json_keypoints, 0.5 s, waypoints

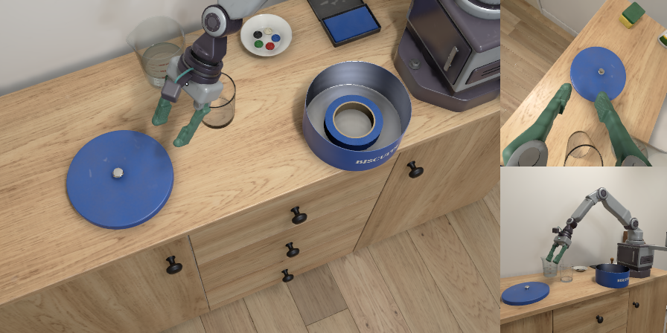R 594 7 954, 54 19 -82, 36 -93 1, 40. Camera 663 528 1871, -16 -40 -90, -92 38 -1
{"arm": {"points": [529.9, -16.2, 1052.8, 583.4, 35.4, 953.9, 604.9, -21.1, 954.5]}}

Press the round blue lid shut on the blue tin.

{"arm": {"points": [613.3, -24.6, 958.6, 690.7, 16.8, 871.4, 699.2, -43.0, 871.5]}}
